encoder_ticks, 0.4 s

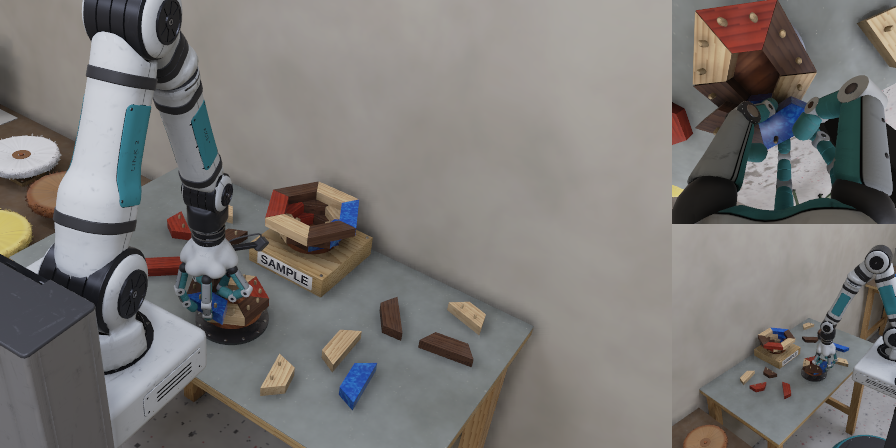R joints -12 17 142 -1 21 -164, 377 65 93, 0 -1 -100, -100 5 0, 45, tips 0 -26 153, 26 -8 108, 19 27 150, -19 27 150, -25 -9 108. Torso joints 756. Base. Camera -457 -633 1048, 72 38 -58, 52 -85 8
1916,2244,3662,2036,2283,178,45,0,-26,153,26,-8,108,19,27,150,-19,27,150,-25,-9,108,756,0,0,2048

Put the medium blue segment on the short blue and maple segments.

1916,2251,3661,2036,2278,178,46,0,-29,153,26,-8,108,21,30,150,-21,29,150,-26,-9,109,756,0,0,2048
